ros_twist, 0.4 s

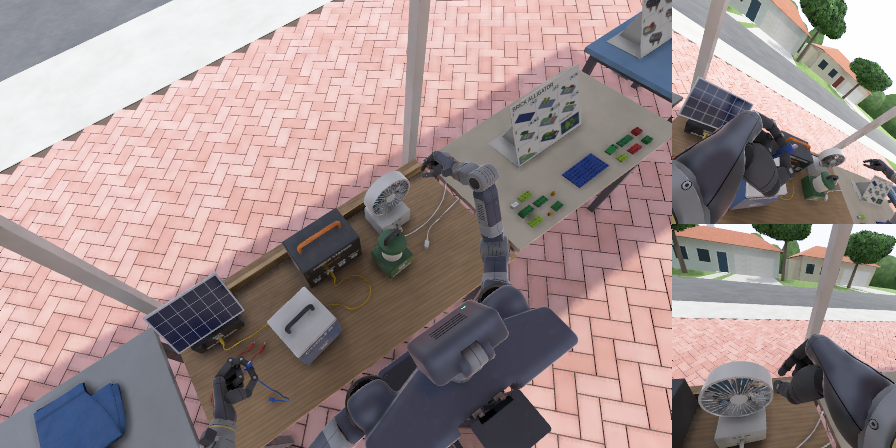R 581 -365 369, 43 40 -81, 87 -43 25, 0, tips 15 35 125, 16 58 125, 6 43 74, -10 40 66, -22 39 60. L 307 403 508, 27 -91 -31, -95 -30 5, 0, tips 18 -36 106, 20 -55 109, 7 -45 63, -10 -43 56, -22 -42 51. Base. Camera 17 205 1426, 47 -17 -87, -53 -84 -13

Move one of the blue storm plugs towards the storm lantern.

right_twist: {linear: {x: 0.000, y: -0.001, z: 0.000}, angular: {x: 0.00, y: 0.00, z: 0.00}}
right_gripper: {position: 0.001}
right_thumb: {thumb_x: 0.000, thumb_y: 0.000, thumb_z: 0.000}
right_index: {index_x: 0.000, index_y: 0.000, index_z: 0.000}
right_middle: {middle_x: 0.000, middle_y: 0.000, middle_z: 0.000}
right_ring: {ring_x: 0.000, ring_y: 0.000, ring_z: 0.000}
right_little: {little_x: 0.000, little_y: 0.000, little_z: 0.000}
left_twist: {linear: {x: -0.013, y: -0.147, z: -0.162}, angular: {x: 0.27, y: 0.22, z: -0.29}}
left_gripper: {position: 0.000}
left_thumb: {thumb_x: 0.000, thumb_y: 0.000, thumb_z: 0.000}
left_index: {index_x: 0.000, index_y: 0.000, index_z: 0.000}
left_middle: {middle_x: 0.000, middle_y: 0.000, middle_z: 0.000}
left_ring: {ring_x: 0.000, ring_y: 0.000, ring_z: 0.000}
left_little: {little_x: 0.000, little_y: 0.000, little_z: 0.000}
cmd_vel: {linear: {x: 0.000, y: 0.000}, angular: {z: 0.000}}
